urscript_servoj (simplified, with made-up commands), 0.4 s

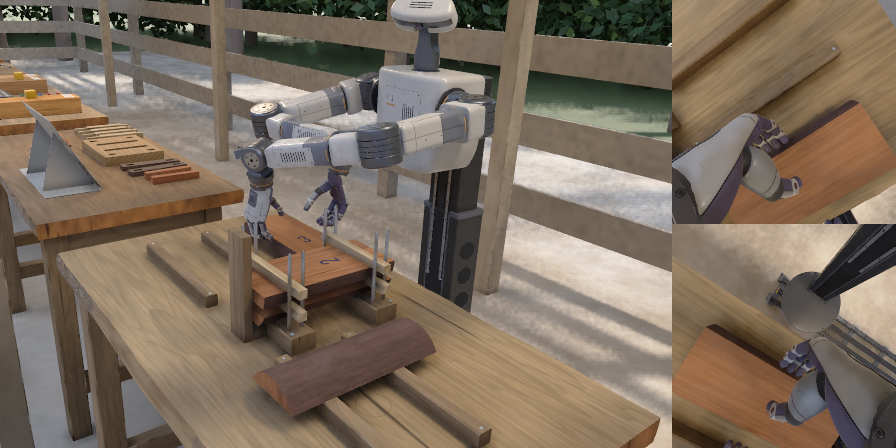R joints 75 20 -96 126 -114 99 107, 376 -52 96, 72 -10 -69, -69 -7 -72, 53, tips 15 13 124, 21 81 126, 4 81 125, -13 82 121, -28 83 109. L joints 85 11 -100 71 -80 75 -115, 514 -46 96, -70 -18 -69, -70 0 71, 53, tips 15 -13 124, 21 -81 125, 4 -81 125, -13 -81 122, -28 -84 109. Torso joints 757. Base. Camera 1240 1342 688, -52 -78 -35, -84 55 3
right: servoj([1.3132, 0.3430, -1.6736, 2.1993, -1.9913, 1.7305, 1.8753])
right: rq_move(114)
right: set_thumb([0.015, 0.013, 0.124])
right: set_index([0.021, 0.081, 0.126])
right: set_middle([0.004, 0.081, 0.125])
right: set_ring([-0.013, 0.082, 0.121])
right: set_little([-0.028, 0.083, 0.109])
left: servoj([1.4914, 0.1841, -1.7428, 1.2418, -1.3884, 1.3132, -2.0068])
left: rq_move(114)
left: set_thumb([0.015, -0.013, 0.124])
left: set_index([0.021, -0.081, 0.125])
left: set_middle([0.004, -0.081, 0.125])
left: set_ring([-0.013, -0.081, 0.122])
left: set_little([-0.028, -0.084, 0.109])
set_torso([0.757])
set_base([0.000, 0.000, 0.0000])

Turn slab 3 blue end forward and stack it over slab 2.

right: servoj([1.2394, 0.3509, -1.7598, 2.1250, -2.1177, 1.6485, 1.8240])
right: rq_move(113)
right: set_thumb([0.015, 0.012, 0.124])
right: set_index([0.021, 0.082, 0.126])
right: set_ring([-0.013, 0.082, 0.122])
left: servoj([1.4139, 0.1760, -1.7776, 1.2228, -1.4400, 1.2404, -2.0033])
set_base([0.000, 0.000, -0.0002])
